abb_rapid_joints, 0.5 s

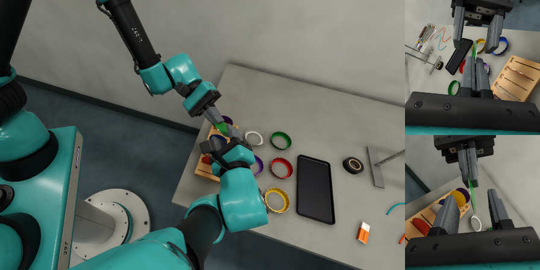R joints -1 42 116 -95 -59 152, 626 -20 197, 12 98 -19, 64 7 77, 45. L joints -5 36 126 -68 -49 138, 620 35 198, 40 -88 -26, -64 -7 -76, 0. Camera 480 -264 616, 18 52 -84, 97 -23 6
T_ROB_R: MoveAbsJ [-0.8,41.7,116.3,-94.7,-58.6,151.7], vmax, fine, tool0;
T_ROB_R: g_MoveTo 45.1;
T_ROB_L: MoveAbsJ [-5.2,36.3,126.0,-68.1,-48.8,137.7], vmax, fine, tool0;
T_ROB_L: g_MoveTo 0.1;

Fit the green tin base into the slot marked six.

T_ROB_R: MoveAbsJ [6.5,36.9,116.7,-103.5,-62.2,156.0], vmax, fine, tool0;
T_ROB_L: MoveAbsJ [-8.9,33.8,126.0,-56.5,-34.9,138.6], vmax, fine, tool0;
T_ROB_L: g_MoveTo 0.0;
